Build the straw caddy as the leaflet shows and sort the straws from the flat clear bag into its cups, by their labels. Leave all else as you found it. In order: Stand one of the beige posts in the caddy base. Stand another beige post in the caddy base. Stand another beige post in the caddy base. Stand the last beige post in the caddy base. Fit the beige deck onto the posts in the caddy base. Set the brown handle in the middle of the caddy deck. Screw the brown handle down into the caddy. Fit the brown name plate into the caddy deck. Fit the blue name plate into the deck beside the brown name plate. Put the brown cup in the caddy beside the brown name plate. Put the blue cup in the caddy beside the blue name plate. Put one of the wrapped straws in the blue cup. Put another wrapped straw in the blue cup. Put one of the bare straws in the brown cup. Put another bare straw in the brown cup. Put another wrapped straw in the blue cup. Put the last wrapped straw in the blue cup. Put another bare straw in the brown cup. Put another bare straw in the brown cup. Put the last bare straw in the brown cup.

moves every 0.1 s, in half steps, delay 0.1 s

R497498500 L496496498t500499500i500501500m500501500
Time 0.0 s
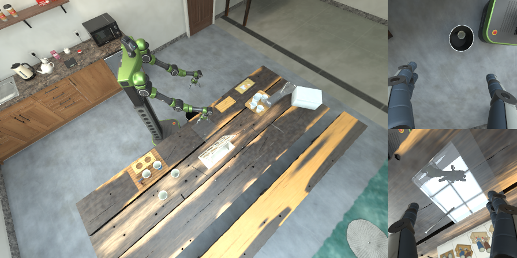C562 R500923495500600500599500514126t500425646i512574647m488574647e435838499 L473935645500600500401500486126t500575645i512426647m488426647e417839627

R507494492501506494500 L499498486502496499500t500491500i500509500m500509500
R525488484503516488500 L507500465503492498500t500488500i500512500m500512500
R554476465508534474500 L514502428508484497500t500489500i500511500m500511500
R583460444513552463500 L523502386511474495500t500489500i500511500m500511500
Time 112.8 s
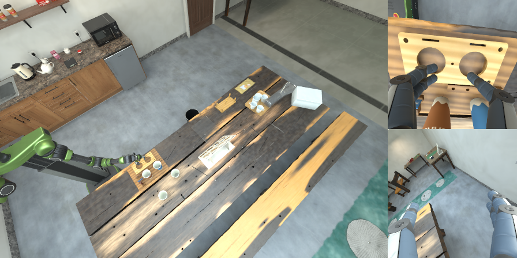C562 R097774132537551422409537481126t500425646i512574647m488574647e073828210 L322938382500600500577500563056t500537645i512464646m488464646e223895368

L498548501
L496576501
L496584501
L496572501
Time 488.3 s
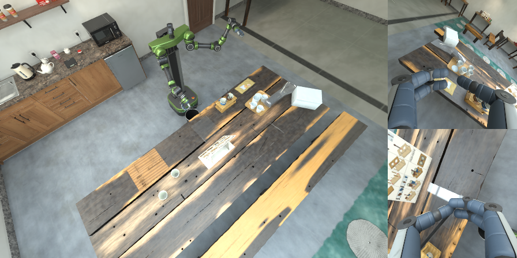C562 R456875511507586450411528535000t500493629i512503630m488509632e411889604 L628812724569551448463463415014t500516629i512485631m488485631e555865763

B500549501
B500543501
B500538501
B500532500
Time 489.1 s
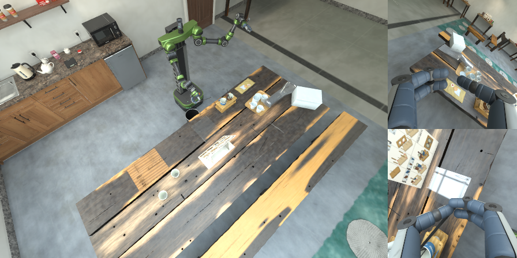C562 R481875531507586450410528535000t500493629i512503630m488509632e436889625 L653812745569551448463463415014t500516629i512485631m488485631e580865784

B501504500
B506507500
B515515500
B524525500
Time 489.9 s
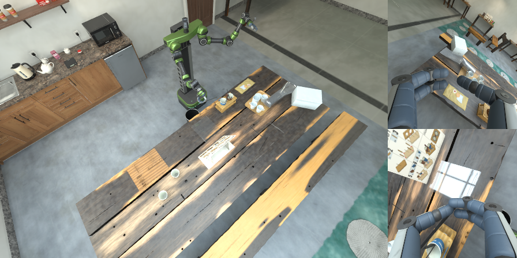C562 R498876531507586450410528535000t500493629i512503630m488509632e456889625 L669812745569551449463464414014t500516629i512485631m488485631e600865785

B546550500
B546550501
B545548500
B542545500
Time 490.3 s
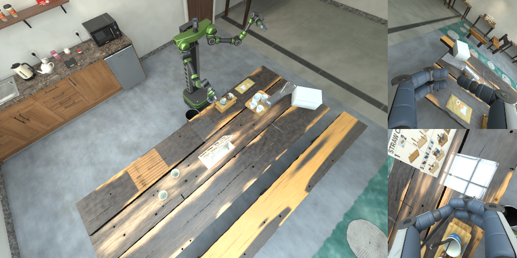C562 R526875531507586450410528535000t500493629i512503630m488509632e484889624 L697812745569551449463463414014t500516629i512485631m488485631e628865784

B537539500
B530533501
B522525500
B514516500
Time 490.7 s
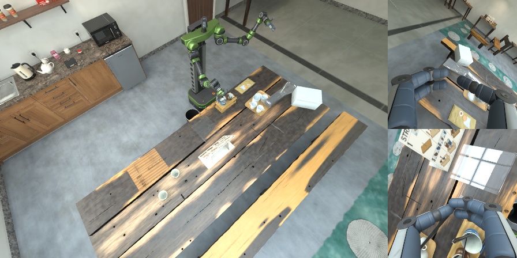C562 R553875529507586450410527535000t500493629i512503630m488509632e507889623 L724812744569551449464463414014t500516629i512485631m488485631e651865783

hold
hold
hold
R498498511493496510500 B501501500
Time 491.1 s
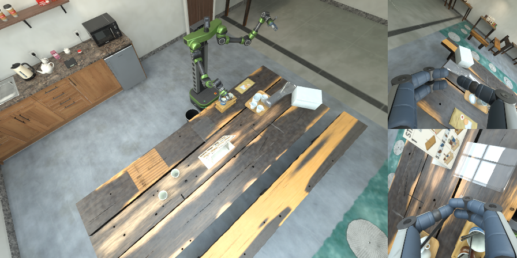C562 R558875529507586450410527535000t500493629i512503630m488509632e512889623 L729812744569551449463463414014t500516629i512485631m488485631e656865783

R507498522484492526500
R513496542471486551500
R511494556459480570500
R506490570453476584500
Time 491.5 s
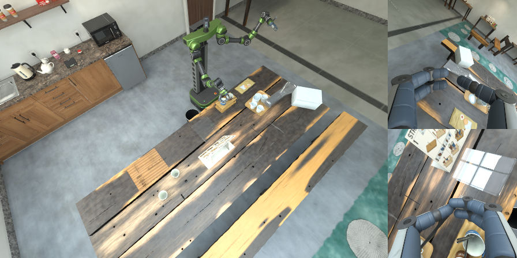C562 R559875532499583444406519530000t500493629i512503630m488509632e515891625 L729812744569551449464463414014t500516629i512485631m488485631e656865783

R504492576450474591500
R503492579451474595500
R506492580454474596500
R505492578461476588500
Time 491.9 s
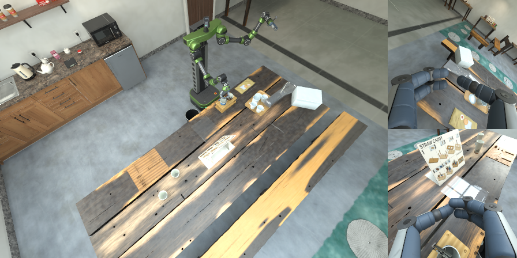C562 R560874541477563426403485517000t500493629i512503630m488509632e524900637 L729812744569551449464463414014t500516629i512485631m488485631e656865783

R504492574468478578500
R501494559479484560500
R499496543488490541500
R499498526495496524500
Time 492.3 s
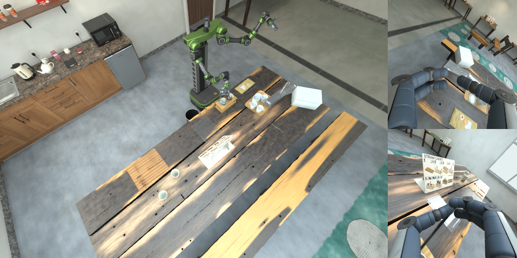C562 R561872554466528410420441512000t500493629i512503630m488509631e527910649 L729812744569551449464463414014t500516629i512485631m488485631e656865783

hold
hold
hold
R497500500500500500500
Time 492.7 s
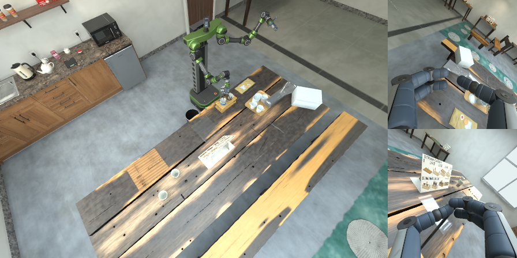C562 R561871557465522409427433512000t500493629i512503630m488509631e527911651 L729812744569551449464463414014t500516629i512485631m488485631e656865783

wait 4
R496500501
R494500499
hold
hold
hold
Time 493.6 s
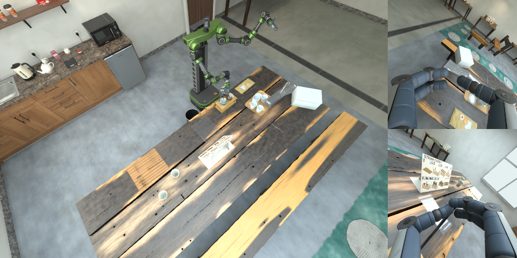C562 R561872557465522409427433512000t500493629i512503630m488509631e527911651 L729812744569551449464463414014t500516629i512485631m488485631e656865783

hold
R498514504
R501530509
R504560512
R505582514
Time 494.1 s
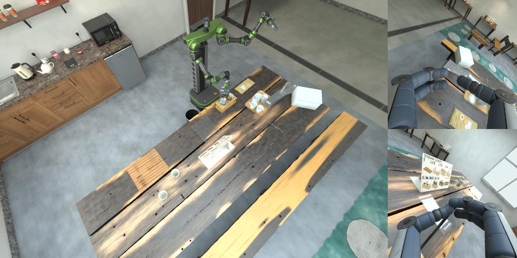C562 R561873557465522409427433512000t500493629i512503630m488509631e526912652 L729812744569551449464463414014t500516629i512485631m488485631e656865783

R503602515
R503608515
R502596513
R501578512497498500500
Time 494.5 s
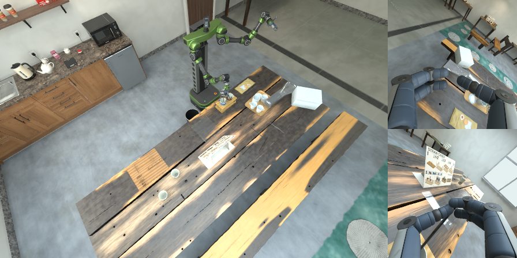C562 R562888559465522409427433512000t500493629i512503630m488509631e522919659 L729812744569551449464463414014t500516629i512485631m488485631e656865783

R499554508
R499536506m500496498
R498520504500500500500t500500499i500503500m500498498
Rt500495500i500508501m500502499
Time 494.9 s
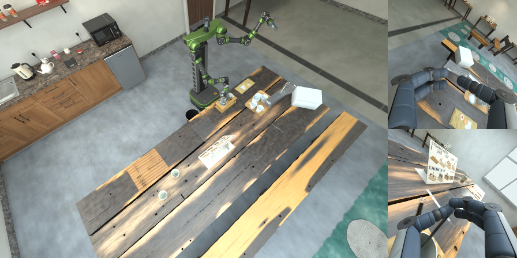C562 R563899561465521409427433513000t500493629i512503630m488509632e518924664 L729812744569551449464463414014t500516629i512485631m488485631e656865783

Rt500491501i500511501m500505499
R497500500t500491501i500511501m500506499
Rt500495501i500508501
Ri500503500m500502500
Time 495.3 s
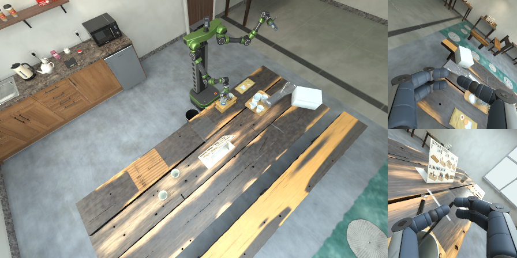C562 R563900561465521409427433512010t500486629i512512630m488513630e517924664 L729812744569551449464463414014t500516629i512485631m488485631e656865783

hold
hold
hold
hold
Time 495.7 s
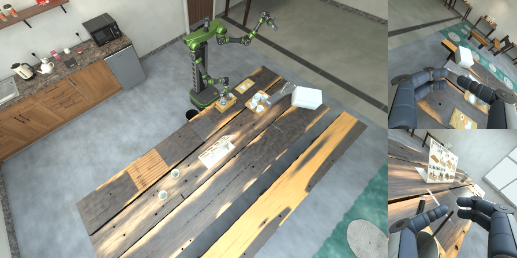C562 R563900561465521409427433512014t500484630i512516630m488515630e517924664 L729812744569551449464463414014t500516629i512485631m488485631e656865783

hold
R496482501
R497464500502500499500
R496436498504504492500
R496420495511512482500
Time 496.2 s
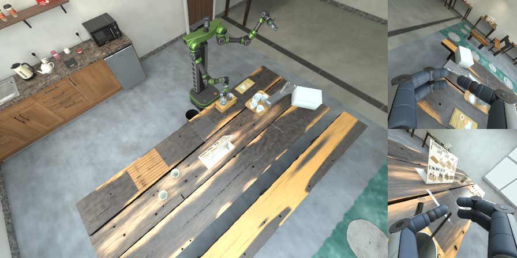C562 R563898561465521409427433512014t500484630i512516630m488515630e518923663 L729812744569551449464463414014t500516629i512485631m488485631e656865783

R495426484522528462500
R492444469536542444500
R489468448546552431500
R485482432554554425500
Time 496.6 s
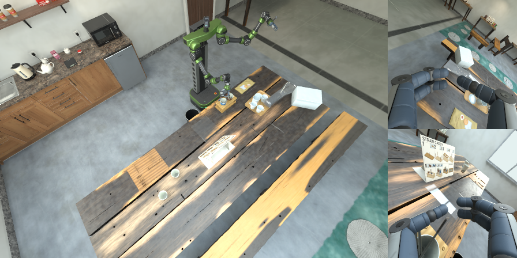C562 R562887558458541419416448517014t500484630i512516630m488515630e525915654 L729812744569551449464463414014t500516629i512485631m488485631e656865783

R479498421557556426500
R474508417559556425500
R471518417560558426500
R471522420561558428500
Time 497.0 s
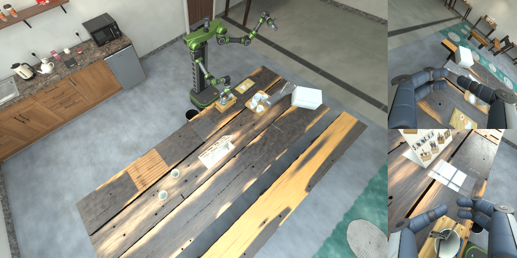C562 R560888546462578451409477534014t500484630i512516630m488515630e527897636 L729812744569551449464463414014t500516629i512485631m488485631e656865783

R471524427561556431500
R472526434556552434500
R475522446544542445500
R480518463532532459500
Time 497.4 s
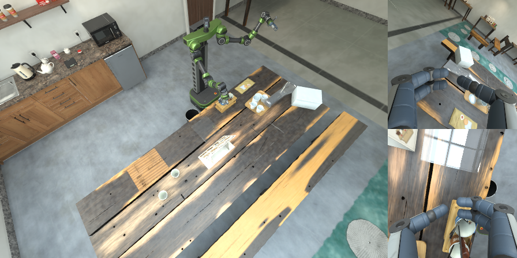C562 R557892537483597485416494554014t500484630i512516630m488515630e519881621 L729812744569551449464463414014t500516629i512485631m488485631e656865783

R487510479518520474500
hold
hold
hold
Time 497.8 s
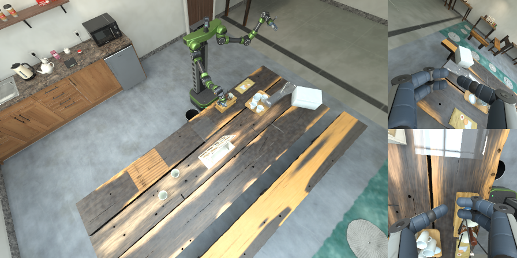C562 R555894532500600501425500566014t500484630i512516630m488515630e513875616 L729812744569551449464463414014t500516629i512485631m488485631e656865783

hold
hold
B501499500
B505499502
B510498504
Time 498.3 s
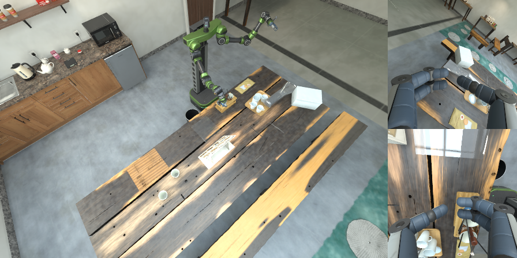C562 R555894532501600500425500566014t500484630i512516630m488515630e513876616 L729812744569551449464463414014t500516629i512485631m488485631e656865783

B517497506
R500502497 B523496507
B528495509
B533494511
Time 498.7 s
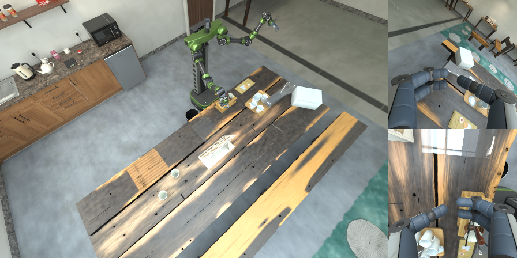C562 R561894527501600500424500565014t500484630i512516630m488515630e518875611 L732812742570551450465463414014t500516629i512485631m488485631e659865779

B538494513
B543493515
B546493516
B550492517
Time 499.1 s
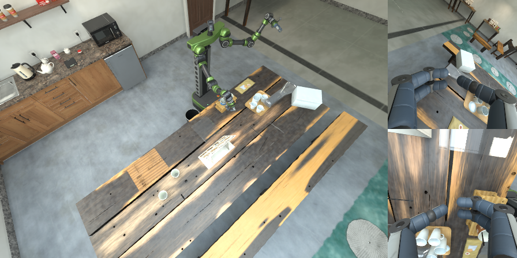C562 R580894514501600500421500561014t500484630i512516630m488515630e531875598 L741812736572551453468463413014t500516629i512485631m488485631e666865771

B553492518
B556491519
B557491520
B559490520
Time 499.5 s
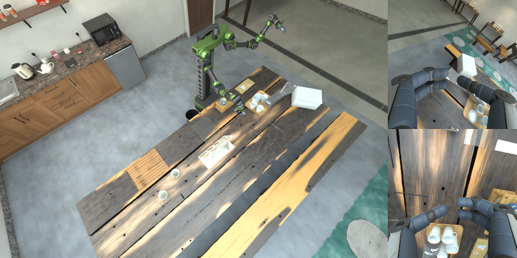C562 R604894499500600500418500557014t500484630i512516630m488515630e550875580 L754812729574551457473463411014t500516629i512485631m488485631e676865761

B559490520
B560490520
B559491520
B559491520
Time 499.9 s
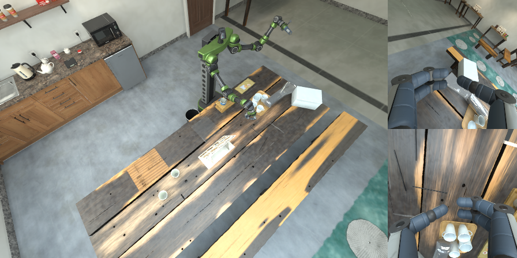C562 R631894483500600500415500552014t500484630i512516630m488515630e573875562 L768812721577551461478463410014t500516629i512485631m488485631e688865749

B557491520
B554491519
B551492518
B548492516
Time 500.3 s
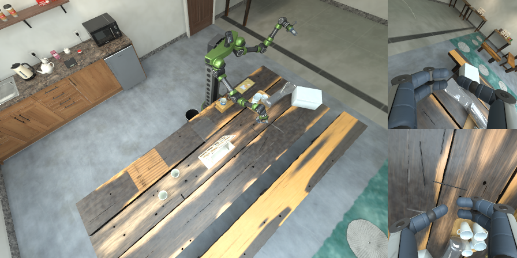C562 R658894471500600501412500547014t500484630i512516630m488515630e596875545 L781812716579551465483463408014t500516629i512485631m488485631e700865739

B545493515
B540493514
B536494512
B531495510
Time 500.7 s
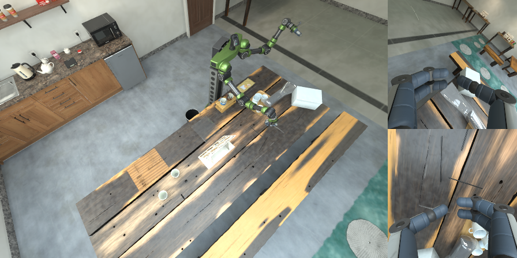C562 R680894462500600501410500544014t500484630i512516630m488515630e615876533 L792812712580551469487463408014t500516629i512485631m488485631e710865732

B526496509
B520496507
B514497505
B508499503
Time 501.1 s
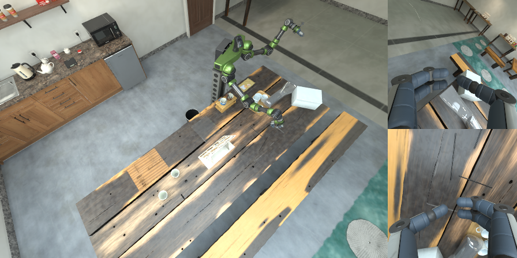C562 R691894457500600500409500541014t500484630i512516630m488515630e626876526 L798812710581551471490463408014t500516629i512485631m488485631e716865727

hold
hold
hold
hold
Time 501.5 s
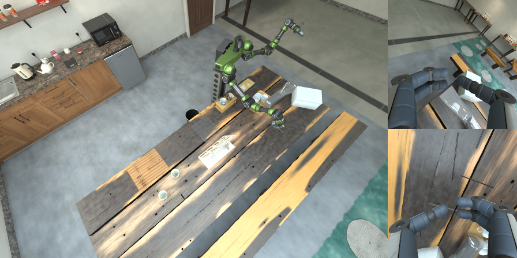C562 R693894457500600500409500541014t500484630i512516630m488515630e628876525 L798812710581551471490463408014t500516629i512485631m488485631e717865727

hold
hold
hold
hold
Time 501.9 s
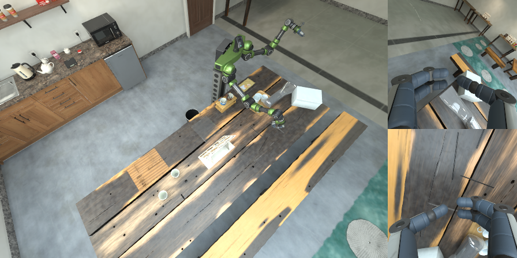C562 R693894457500600500409500541014t500484630i512516630m488515630e628875525 L799812710581551471490463408014t500516629i512485631m488485631e717865726

hold
hold
hold
R492520503
R486544508501500502500
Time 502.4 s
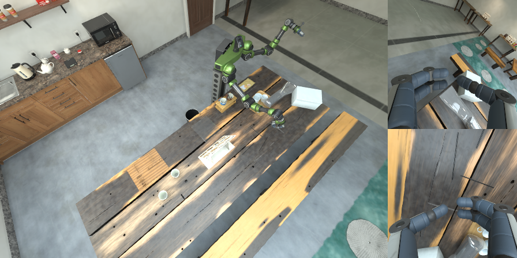C562 R693894457500600500409500541014t500484630i512516630m488515630e628875525 L798812710581551471490463408014t500516629i512485631m488485631e717865726

R476584515
R470616520504500502500
R462642526
R458652528
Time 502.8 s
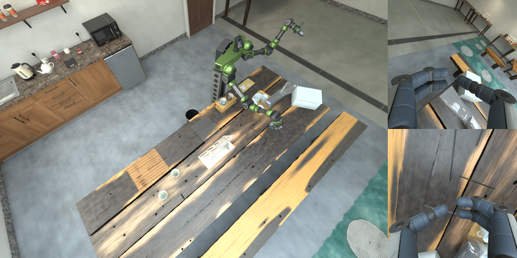C562 R691902458500600501409499541014t500484630i512516630m488515630e626884528 L799812710581551471490463408014t500516629i512485631m488485631e717865726

R455654530500502500500
R455652533
R458638531497502500500
R463618527
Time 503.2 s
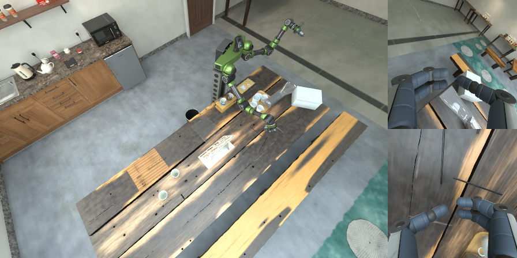C562 R684929463499600502409498542014t500484630i512516630m488515630e619901535 L798812710581551471490463408014t500516629i512485631m488485631e717865726

R471588521496500498500
R479560515
R487532509
hold
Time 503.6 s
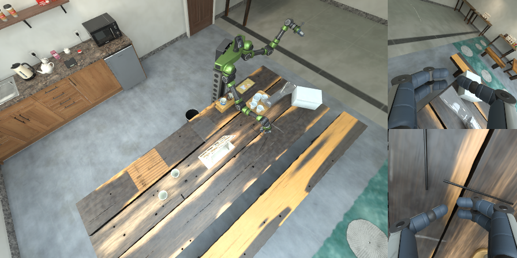C562 R680945467500600501409499542014t500484630i512516630m488515630e613911542 L798812710581551471490463408014t500516629i512485631m488485631e717865726

R496504501
hold
hold
hold
hold
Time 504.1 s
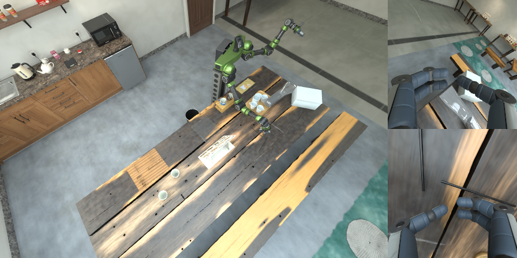C562 R679948468500600500409500542014t500484630i512516630m488515630e612912543 L799812710581551471490463408014t500516629i512485631m488485631e718865726

R500498500
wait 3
R494514492500502500500
R491532481
R487552472
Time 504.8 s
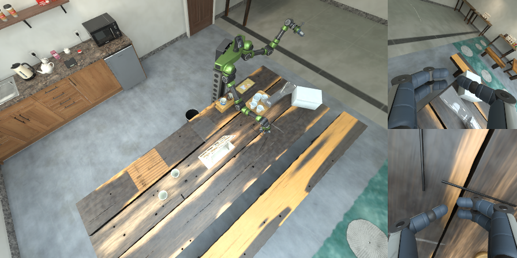C562 R679948467500600500409500542014t500484630i512516630m488515630e613912543 L799812710581551471490463408014t500516629i512485631m488485631e718865726

R486562468
R489560475
R492552486
R496536495
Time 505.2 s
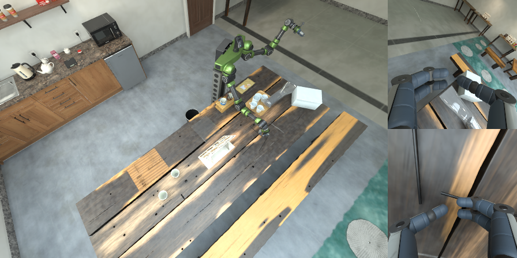C562 R677957463500600500410499543014t500484630i512516630m488515630e612911541 L799812710581551471490463408014t500516629i512485631m488485631e718865726

R497524500
R498512501
hold
hold
